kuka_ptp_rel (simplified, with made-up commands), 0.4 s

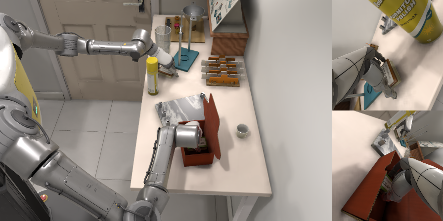R joints 37 48 -55 105 49 -45 -21, 659 -172 23, 36 -10 -93, 28 96 0, 30, tips 13 17 134, 17 77 136, 7 49 68, -11 47 60. L joints 30 39 -33 91 41 -54 -22, 726 288 18, 29 23 -93, -62 79 0, 68, tips 9 7 134, 17 -108 135, 6 -47 80, -11 -43 72. Torso joints 799. Base. Camera 262 -780 1011, 27 61 -74, 92 -39 0

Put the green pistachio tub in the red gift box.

R: PTP_REL {A1 0.01, A2 0.27, A3 0.03, A4 -0.02, A5 0.35, A6 0.14, A7 -0.24}
R: GRIP(15.7)
R: SET_thumb({thumb_x -1.0, thumb_y -3.9, thumb_z 0.0})
R: SET_index({index_x -0.7, index_y 2.7, index_z 1.4})
L: PTP_REL {A1 0.04, A2 -0.02, A3 -0.02, A4 -0.09, A5 0.04, A6 0.02, A7 -0.04}
L: GRIP(65.8)
L: SET_thumb({thumb_x 0.6, thumb_y -2.1, thumb_z 0.0})
L: SET_index({index_x 0.0, index_y 3.0, index_z 0.0})
